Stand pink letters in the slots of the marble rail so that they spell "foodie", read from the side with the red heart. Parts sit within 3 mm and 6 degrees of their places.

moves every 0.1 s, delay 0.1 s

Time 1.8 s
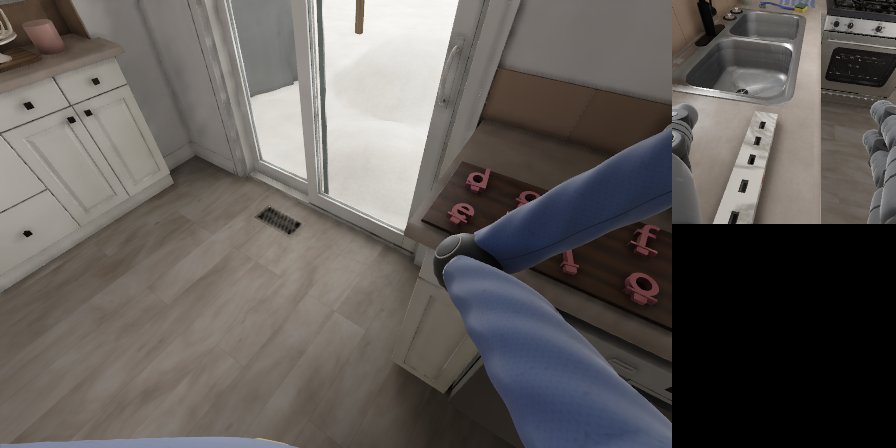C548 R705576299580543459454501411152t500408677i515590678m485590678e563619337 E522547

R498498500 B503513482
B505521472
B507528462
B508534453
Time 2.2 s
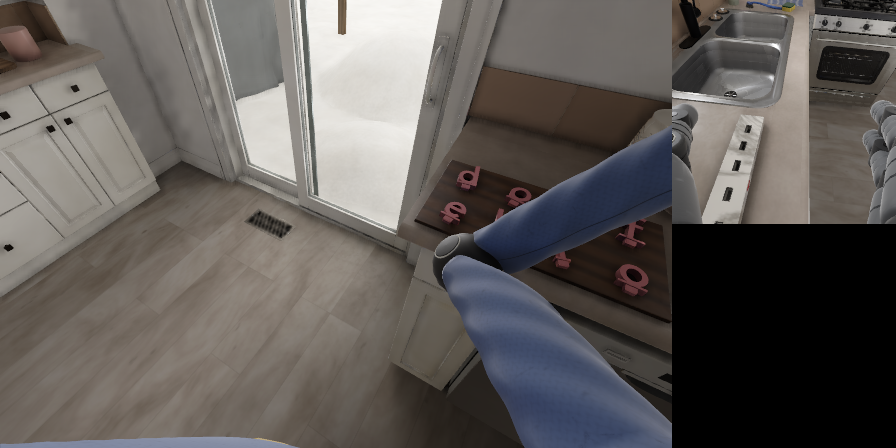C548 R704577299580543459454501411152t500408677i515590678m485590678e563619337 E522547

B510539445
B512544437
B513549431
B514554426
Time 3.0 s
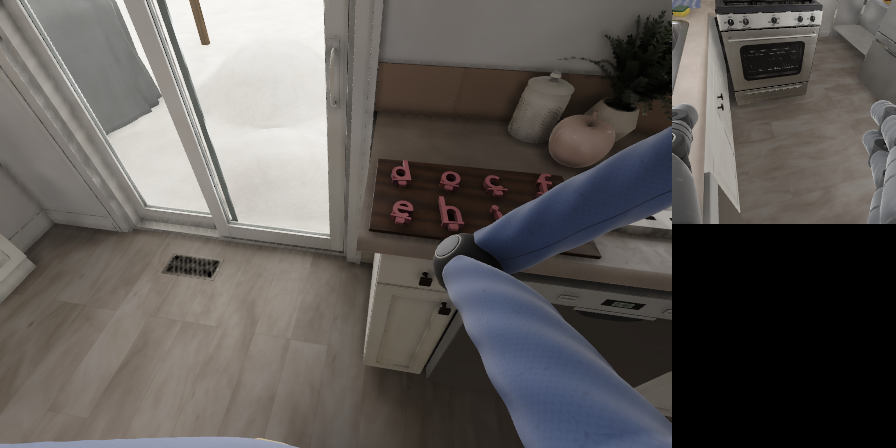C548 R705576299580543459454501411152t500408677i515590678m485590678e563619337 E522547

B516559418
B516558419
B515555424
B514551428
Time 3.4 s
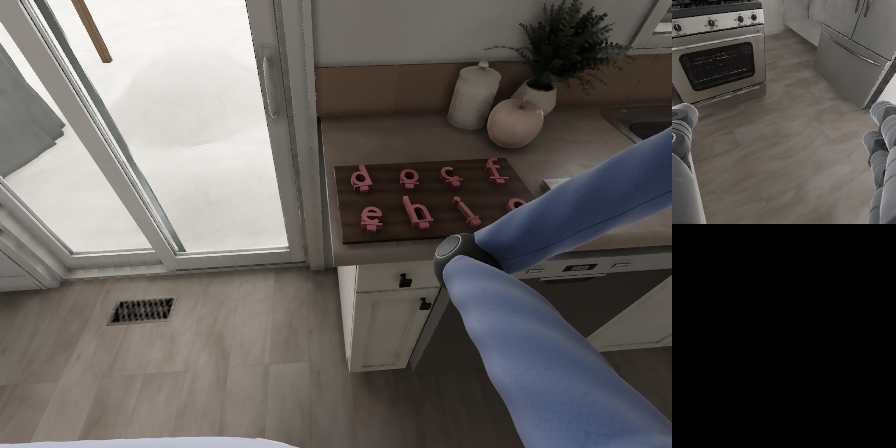C548 R705576299580543459454501411152t500408677i515590678m485590678e563619337 E522547

B513548433
B511543440
B509537448
B508532456
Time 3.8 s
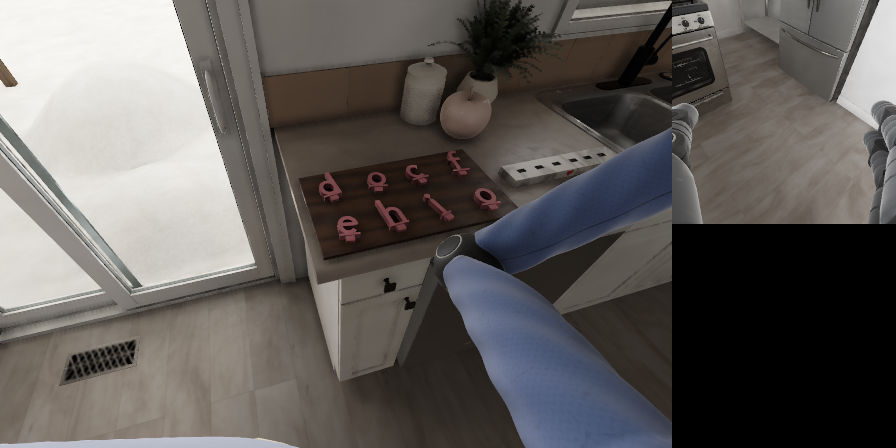C548 R705576299580543459454501411152t500408677i515590678m485590678e564619337 E522547

B506526465
B504518475
B502511485
hold
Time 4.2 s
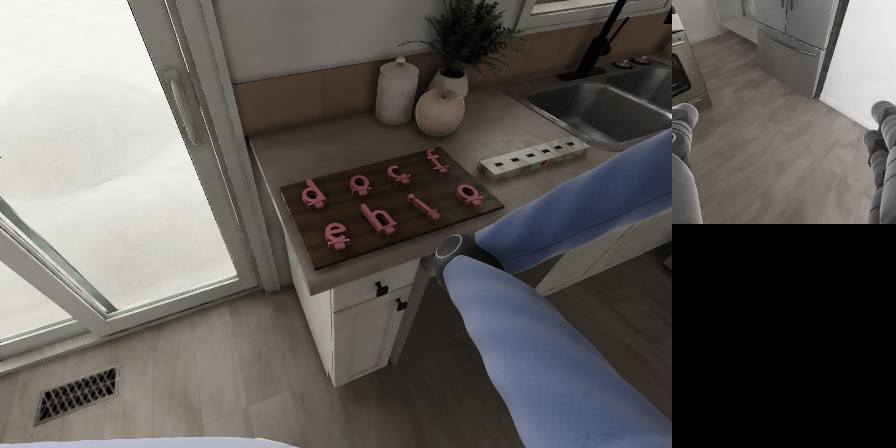C548 R705576299580543459454501411152t500408677i515590678m485590678e564619336 E522547

hold
hold
R496490482495506498500t500506500i500494500m500494500
R493481463490512496500t500512500i500488500m500488500
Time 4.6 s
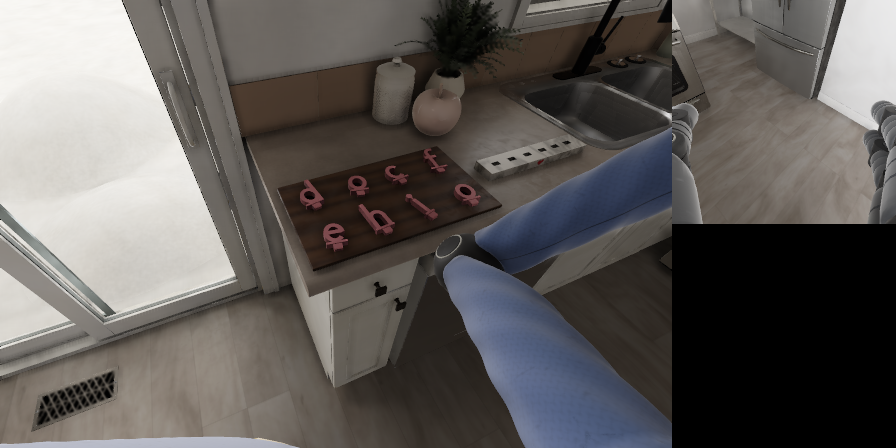C548 R705576298580543458454500411152t500408677i515590678m485590678e563619337 E522547

R491475451488516495500i500489500m500489500
R489471448486518495500t500510499i500490499m500490499
R486467449485519494500t500507499i500490499m500490499e514510493
R483464451485520493500t500507500i500489500m500489500e510508494
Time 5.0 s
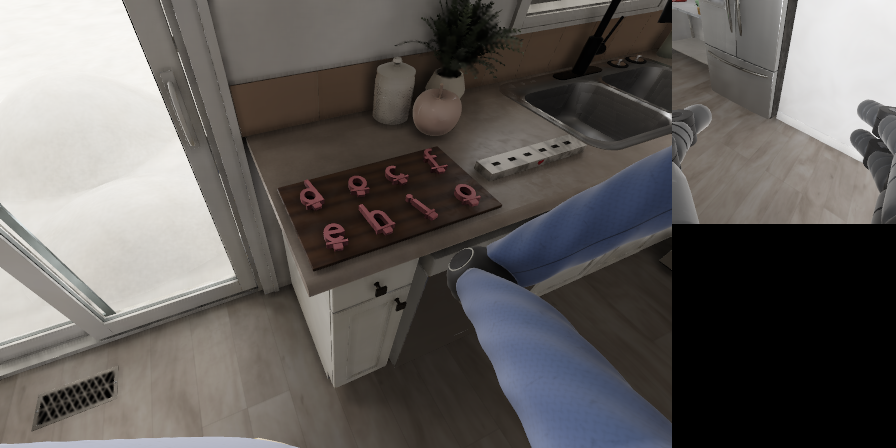C548 R701566278570528434434489425131t500422677i515576678m485576678e570624333 E522547

R477461456485520493500t500506500i500488500m500488500
R473459460484520492500t500507500i500488500m500488500
R470457466484520491500t500507500i500488500m500488500
R467456471485520491500t500508500i500488500m500488500
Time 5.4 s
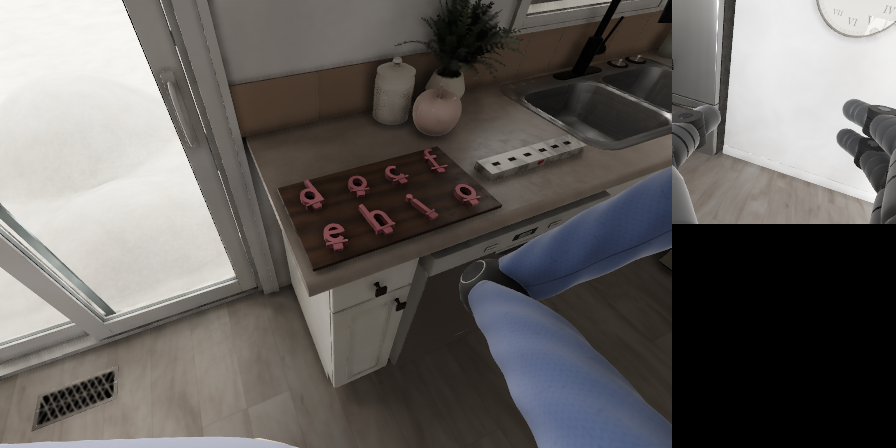C548 R690547258548503412414484452106t500431677i515560678m485560678e579631328 E522547

R463454477486521490500t500508500i500488500m500488500
R459455481486521489500t500509500i500495500m500495500
R456456486486520489500t500509500i500495500m500495500
R454457491487520488500t500510500
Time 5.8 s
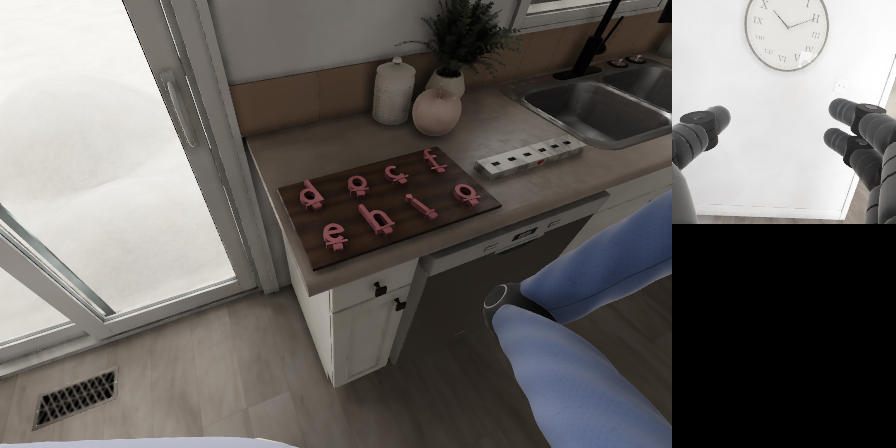C548 R675530250525483405403489477088t500440677i515550678m485550678e588636322 E522547

R452458497487520487500t500503500i500499500m500499500
R450461502488520487500t500505500i500493500m500493500e546518464
R448465507489520486500i500499500m500499500
R447469511490520485500t500506500i500496500m500496500
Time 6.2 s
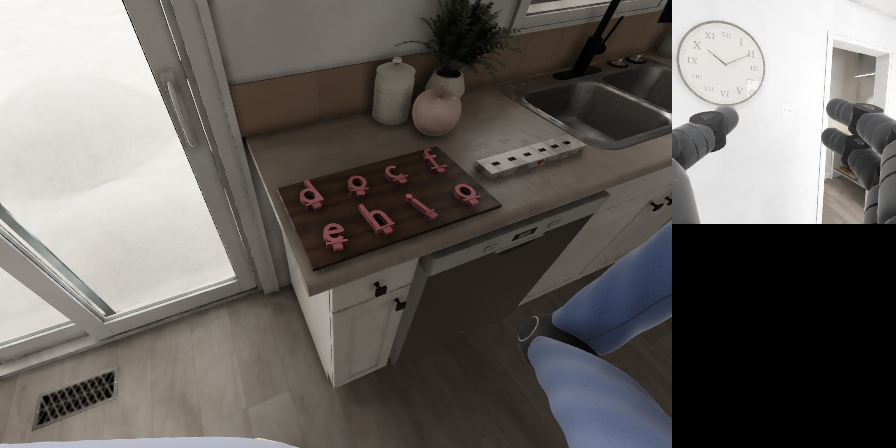C548 R654514250495466406400505504077t500447677i515546678m485546678e604644310 E522547

R446473515491519483500t500503500i500503500m500503500
R445477518492517483500i500502500m500502500
R446481521493516482500
R446485523493516481500e554494456
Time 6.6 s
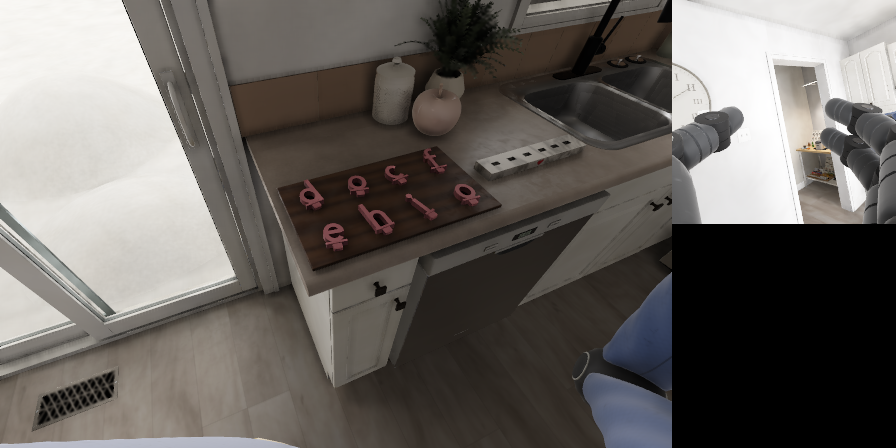C548 R632504257465461415407528525074t500451677i515547678m485547678e624646295 E522547

R445489525493515479500e544493462
R444494527494514478500e541490465
R446498528495512477500e547483463
R450501528494511477500e555473459
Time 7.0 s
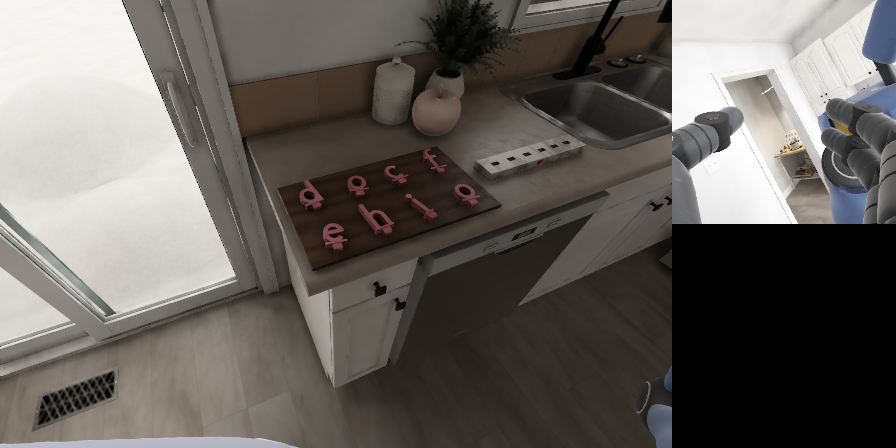C548 R606501270438472427429559537074t500451677i515548678m485548678e647640279 E522547

R451502530493510477500e562461456
R451503532492509477500e566447457
R452504533491510478500e563438461
R456504533491511480500e558432464
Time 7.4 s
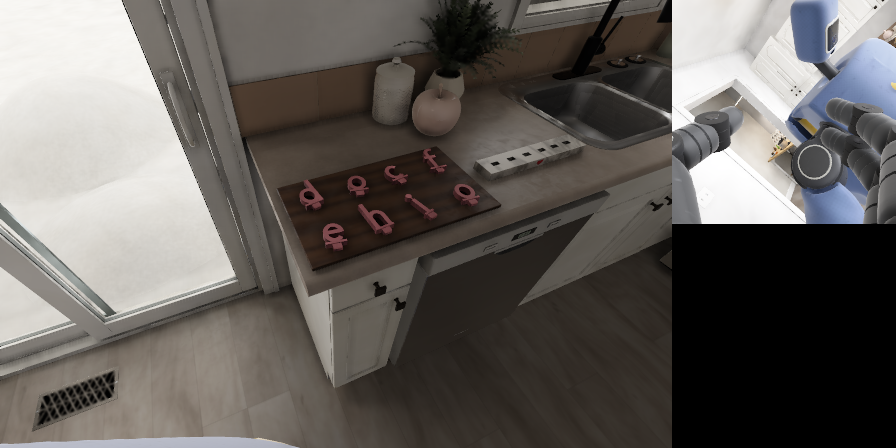C548 R588503282427485434451580536074t500451677i515548678m485548678e663628270 E522547

R459504534492512482500
R463505534493513484500
R466506534494514486500
R468508535496514487500
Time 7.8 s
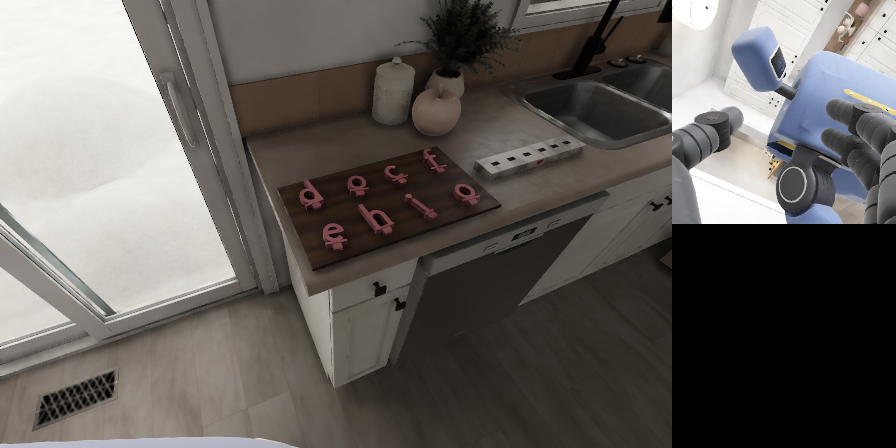C548 R571506296416497445476592531074t500451677i515548678m485548678e683599262 E522547

R470509534498514487500
R472510534499514487500
R475512532500514486500
R476513532501513486500
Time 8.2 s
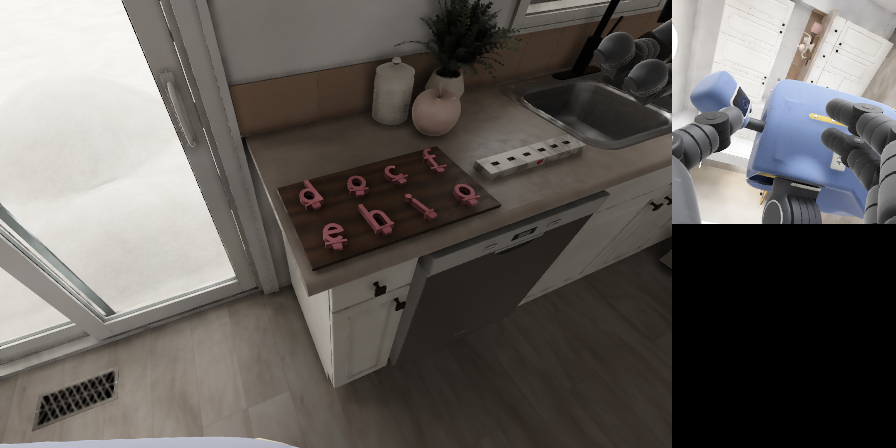C548 R558512313409512461500596529074t500451677i515548678m485548678e691570260 E522547

R476513531502513486500
R475515532503512485500
R475516532503511483500
R474517532504510482500
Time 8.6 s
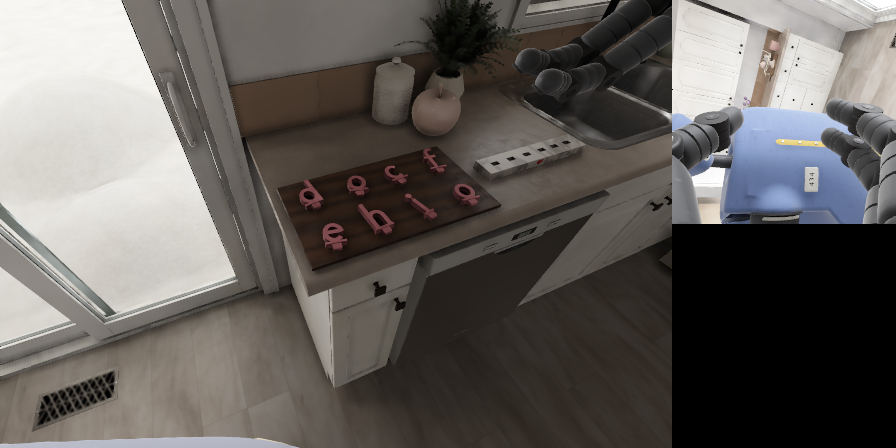C548 R550518325408529473520593530074t500451677i515548678m485548678e691555264 E522547

R472518533505509480500
R470519533505509478500
R468521533505508476500
R465522532505507475500
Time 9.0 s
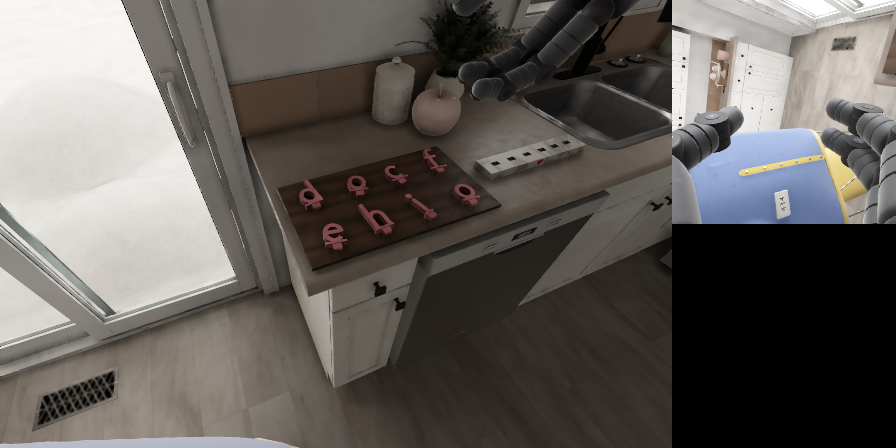C548 R539527339417554485548582531074t500451677i515548678m485548678e684534277 E522547

R463524531505506474500
R462525530505506474500
R462526527504506475500
R463528525503506476500
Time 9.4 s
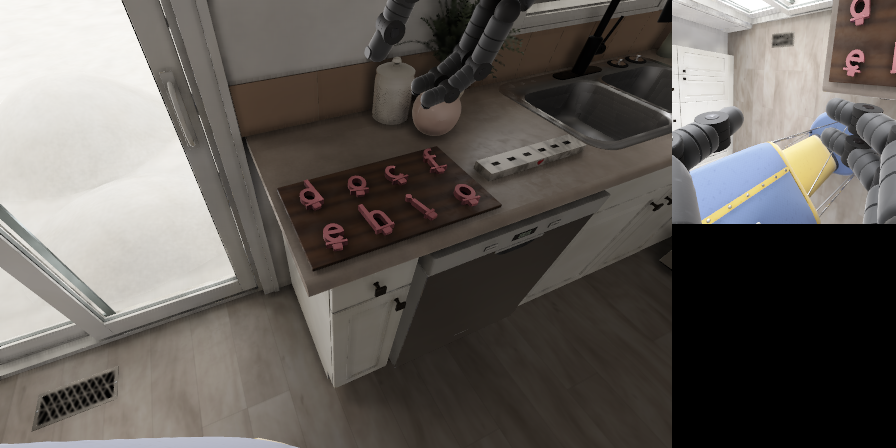C548 R523540354443582494577556530074t500451677i515548678m485548678e660503300 E522547

R465531524502507476500
R467534522502507477500e433458535
R468537521502507478500e431450523
R472541520501508479500e426440511
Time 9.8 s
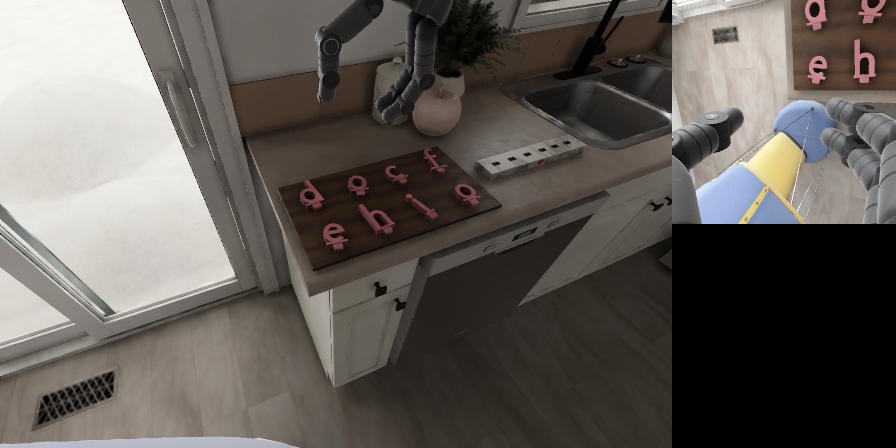C548 R512553362467594498592532524074t500451677i515548678m485548678e639490312 E522547

R476544519500510480500e424450511
R483543518500510482500e430466512
R489540516501509485500e435472508
R495526511501507490500e456480502
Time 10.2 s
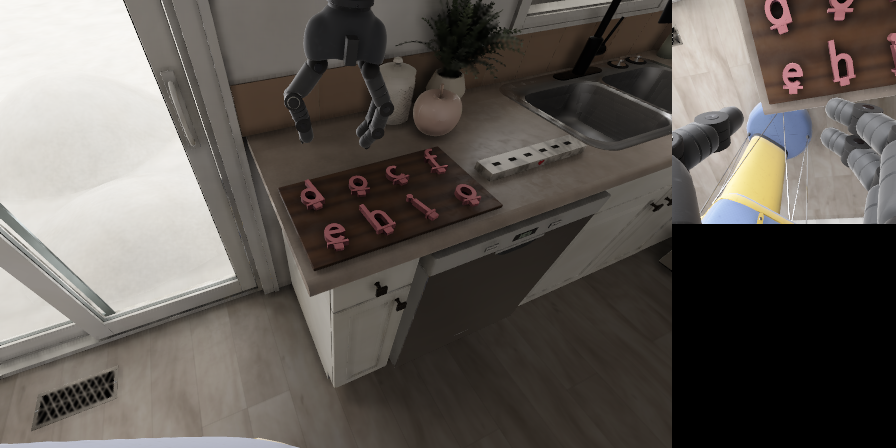C548 R505572370493600499599507511074t500451677i515548678m485548678e609470318 E522547

R498510504
hold
hold
hold
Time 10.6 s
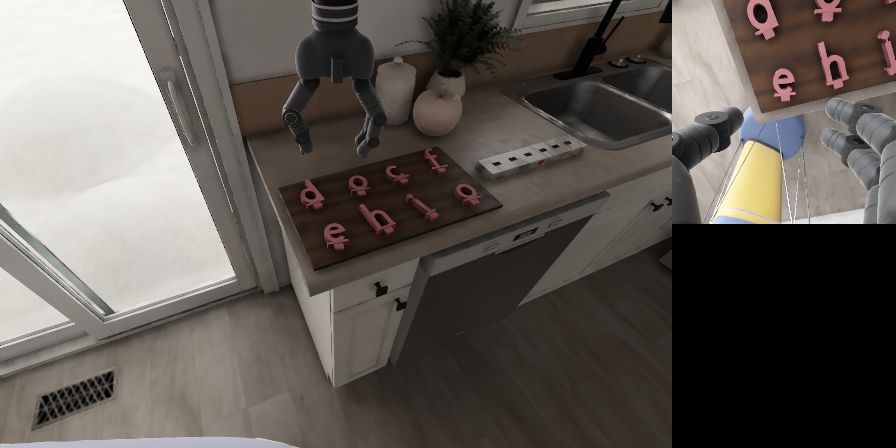C548 R505576372499600499600501507074t500451677i515548678m485548678e598465318 E522547

hold
R497499500
R496499500
hold
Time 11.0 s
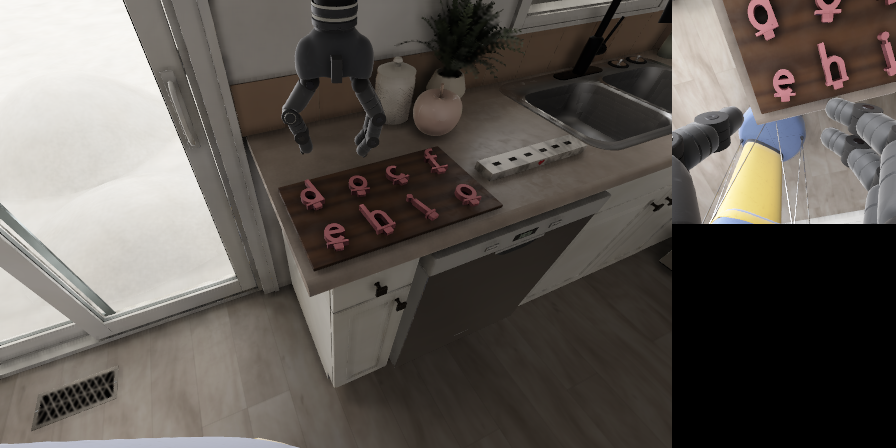C548 R504576372499600500600501507074t500451677i515548678m485548678e597465318 E522547

hold
R498499499
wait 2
R499502499
R499508499e499510501
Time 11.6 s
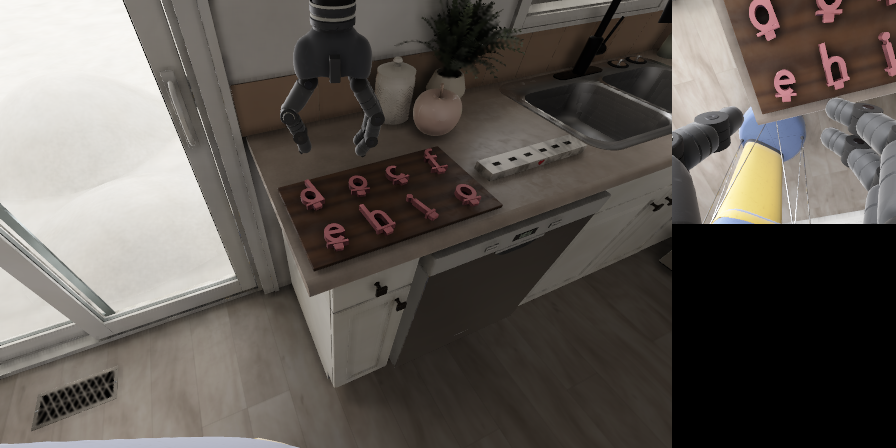C548 R504576372499600500600501507074t500451677i515548678m485548678e597465318 E522547

R499515499e498517501
R498521499e499523502
R498524500e500524504
R498524499e499524503
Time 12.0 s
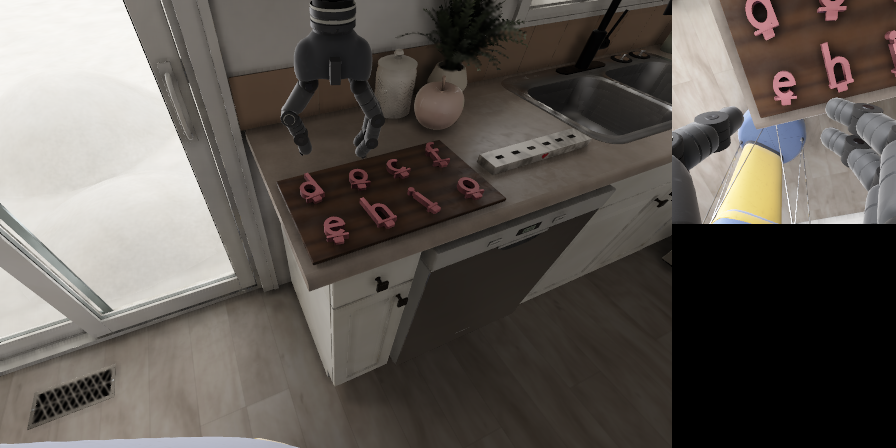C548 R504577372500600500600500507074t500451677i515548678m485548678e597464318 E522547

R499521499e499523501
R499520499e500524501
R498521499e500524502
R498521500e499523502
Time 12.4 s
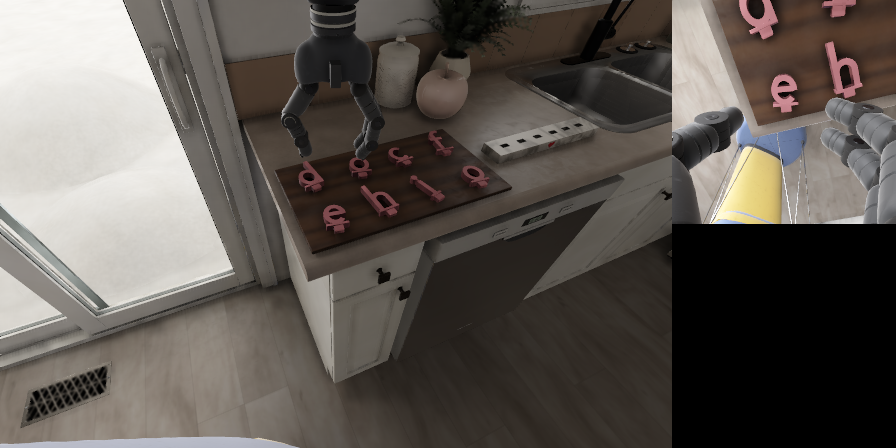C548 R504578372500600500600500507074t500451677i515548678m485548678e597464319 E522547

R498519500e499522501
R499520499e500523501
R499520499e500523501
R499521499e500523502
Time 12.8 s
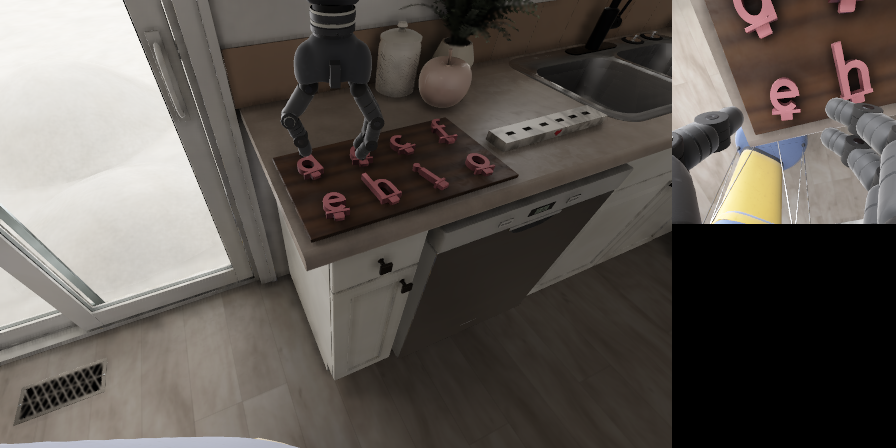C548 R504578372500600500600500507074t500451677i515548678m485548678e597465319 E522547

R498519499e499522502
R498519499e499522501
R499519500e499523501
R499517500e499522500
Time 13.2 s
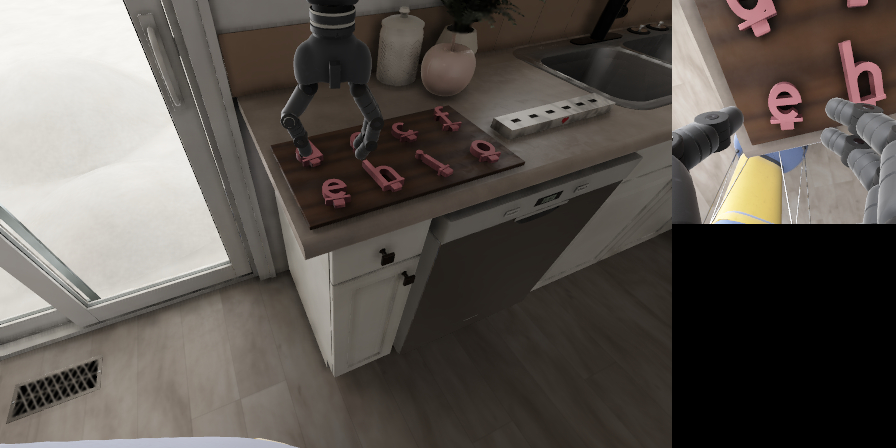C548 R504578372500600500600500507074t500451677i515548678m485548678e597464319 E522547

R499513499e499518499
R499506499e499510499
Re499504501
hold
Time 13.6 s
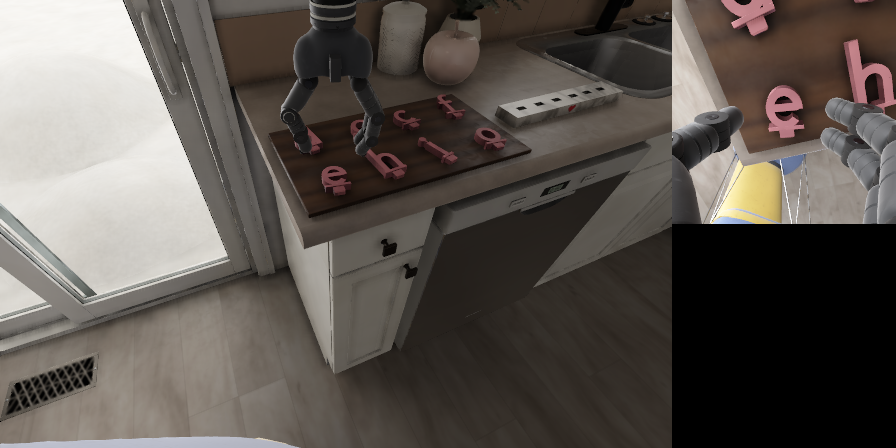C548 R504576372499600500600501507074t500451677i515548678m485548678e597464318 E522547

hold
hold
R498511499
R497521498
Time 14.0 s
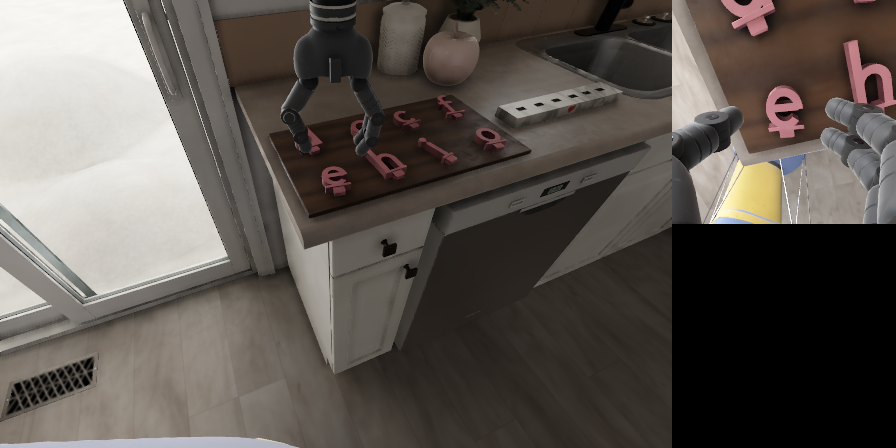C548 R504578372500600500600500507074t500451677i515548678m485548678e597465319 E522547

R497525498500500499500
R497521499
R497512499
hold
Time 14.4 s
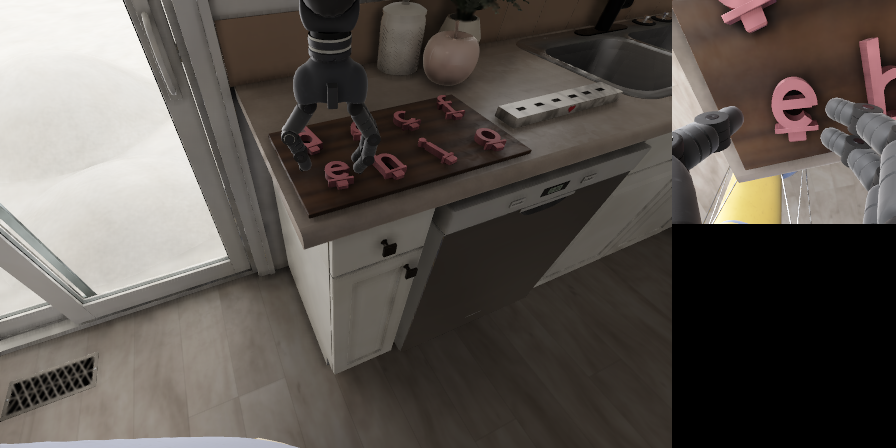C548 R503586372500600500600500507074t500451677i515548678m485548678e596470323 E522547

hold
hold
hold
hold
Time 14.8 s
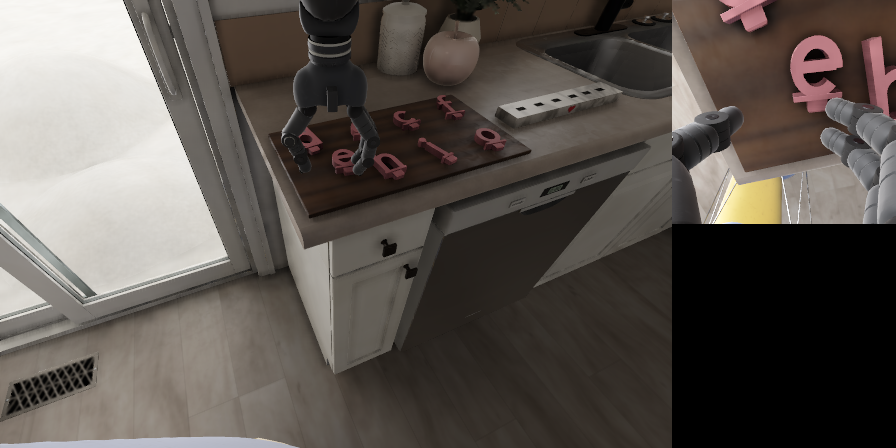C548 R503586372500600500600500507074t500451677i515548678m485548678e596470323 E522547

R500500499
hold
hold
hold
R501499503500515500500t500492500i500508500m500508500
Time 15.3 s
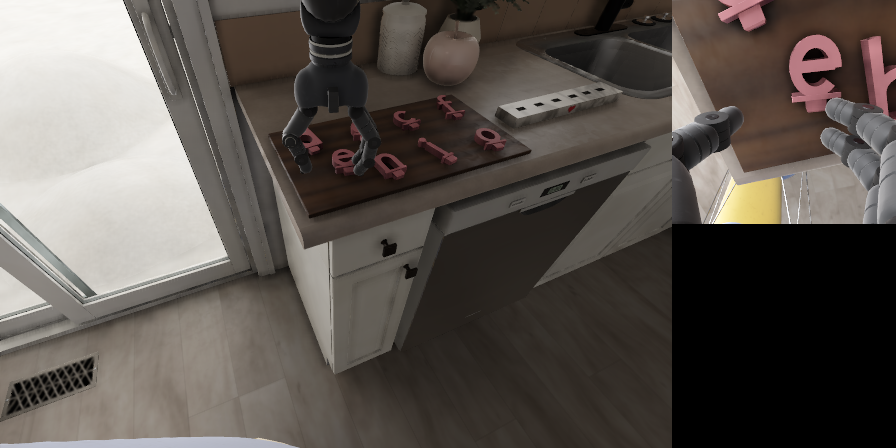C548 R503587372500600500600500507074t500451677i515548678m485548678e597470323 E522547

R503499507500530500500t500484500i500516500m500516500
R505499510500538500500e507512506
R505498510500540500500t500491500e500499499
R504498510500541500500e499497498
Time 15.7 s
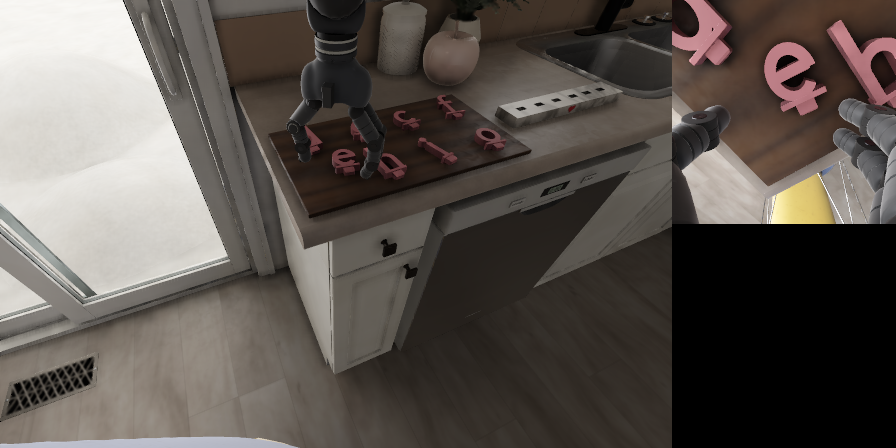C548 R506586375500600500590500457104t500436677i515562678m485562678e598472324 E522547

R504498510500541500500i500501500m500501500e502505503
R505499511500542500500e500501501
R506499511500541500500e499497499
R504499508501535499500e500502502
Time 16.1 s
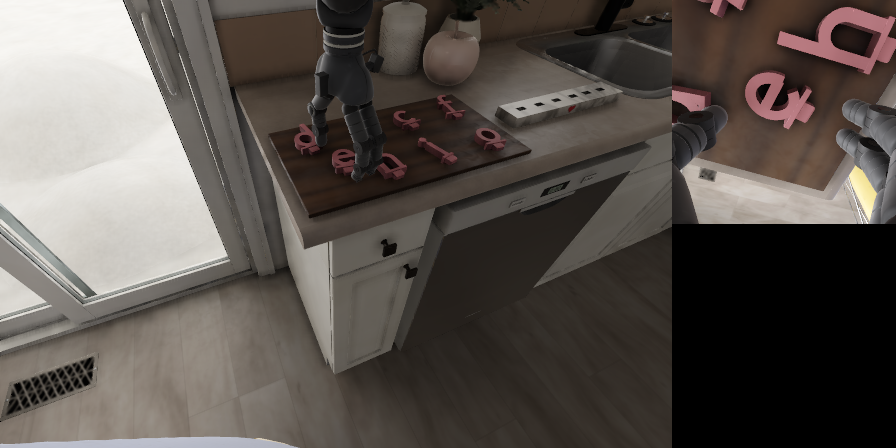C548 R508586380500600499556500417105t500435677i515563678m485563678e598472324 E522547

R503499506501529500500e503509505
R501499504500517500500
hold
hold
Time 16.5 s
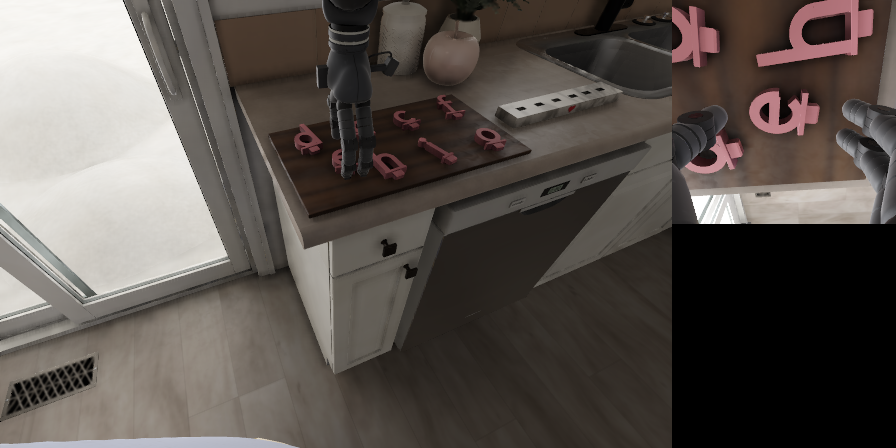C548 R509586382500600500524500403105t500435677i515563678m485563678e599474324 E522547

hold
hold
Rt500505500i500496500m500496500
R499502500t500512500i500488500m500488500
R499504500
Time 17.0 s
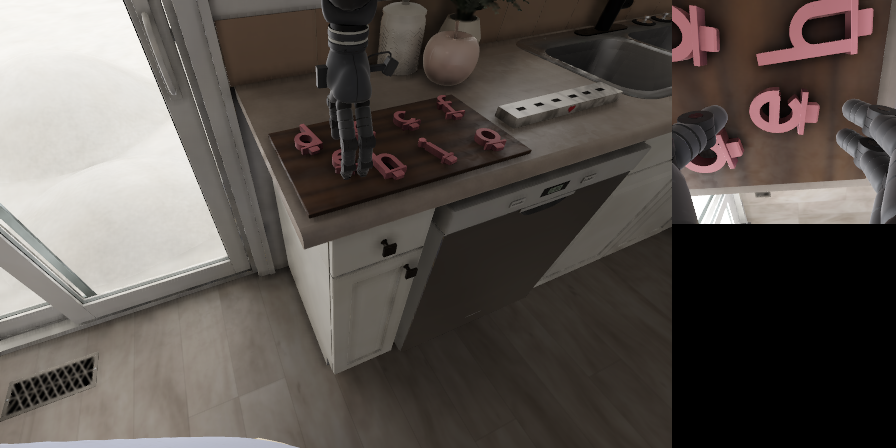C548 R509586382500600500524500403102t500438677i515562678m485562678e599474325 E522547

R499504500t500508500i500488500m500488500
R499504499t500504500i500488500m500488500
R499504499t500503500i500490500m500490500
R499504499t500506500i500495500m500495500
